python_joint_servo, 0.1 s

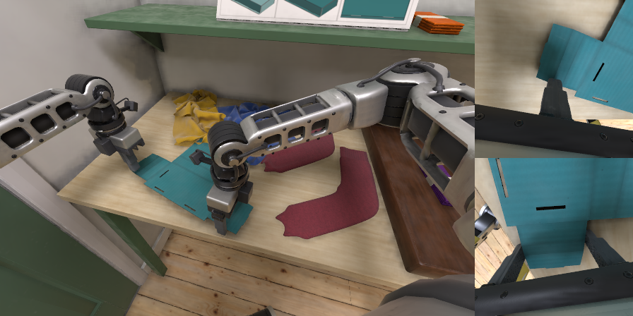R joints 86 33 -103 116 -100 78 36, 354 -88 12, 0 0 -100, 76 -65 0, 90. L joints 78 21 -78 64 -101 91 -1, 551 124 43, -3 -4 -100, -68 -73 5, 0. Torso joints 353. Base. Head -18 45. Camera 117 -26 429, 68 -23 -70, -32 -95 0
right.servo_j([1.497, 0.573, -1.795, 2.032, -1.747, 1.363, 0.620])
right.gripper.move(0.090)
left.servo_j([1.354, 0.360, -1.368, 1.112, -1.759, 1.592, -0.020])
left.gripper.move(0.000)
torso.move(0.353)
base.move(0.000, 0.000, 0.000)
head.move(-0.323, 0.778)

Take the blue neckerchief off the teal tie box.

right.servo_j([1.501, 0.599, -1.803, 2.059, -1.753, 1.359, 0.544])
right.gripper.move(0.080)
left.servo_j([1.321, 0.357, -1.340, 1.227, -1.704, 1.608, 0.092])
head.move(-0.324, 0.777)
